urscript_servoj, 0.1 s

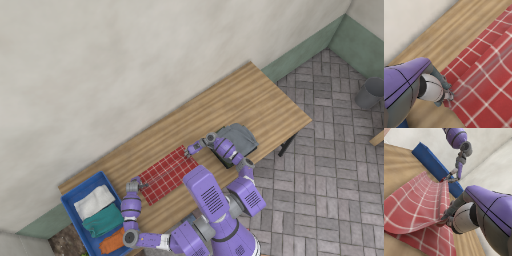R joints 57 35 -23 78 99 -70 -85, 547 -146 72, 25 39 -88, 4 91 41, 0, tips 13 58 117, 23 55 126, 5 60 128, -13 48 122. L joints 90 51 -72 88 69 -63 22, 559 236 74, -26 -1 -97, -93 26 25, 0, tips 15 -48 124, 22 -54 127, 3 -46 125, -13 -47 122. Torso joints 425. Base. Camera -80 186 1983, 37 -22 -90, -60 -80 -5
servoj([0.9893, 0.6037, -0.4094, 1.3648, 1.7236, -1.2217, -1.4874]) # right
rq_move(255) # right
set_thumb([0.013, 0.058, 0.117]) # right
set_index([0.023, 0.055, 0.126]) # right
set_middle([0.005, 0.060, 0.128]) # right
set_ring([-0.013, 0.048, 0.122]) # right
servoj([1.5622, 0.8958, -1.2620, 1.5351, 1.2066, -1.0980, 0.3880]) # left
rq_move(255) # left
set_thumb([0.015, -0.048, 0.124]) # left
set_index([0.022, -0.054, 0.127]) # left
set_middle([0.003, -0.046, 0.125]) # left
set_ring([-0.013, -0.047, 0.122]) # left
set_torso([0.425])
set_base([0.000, 0.000, 0.0000])

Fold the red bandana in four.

servoj([1.0391, 0.5582, -0.4239, 1.2404, 1.7154, -1.2355, -1.5572]) # right
set_thumb([0.019, 0.077, 0.105]) # right
set_index([0.020, 0.032, 0.114]) # right
set_middle([0.005, 0.043, 0.119]) # right
set_ring([-0.013, 0.049, 0.122]) # right
servoj([1.5551, 0.8357, -1.2627, 1.4271, 1.2047, -1.0690, 0.3371]) # left
set_thumb([0.021, -0.087, 0.101]) # left
set_index([0.018, -0.024, 0.112]) # left
set_middle([0.006, -0.035, 0.119]) # left
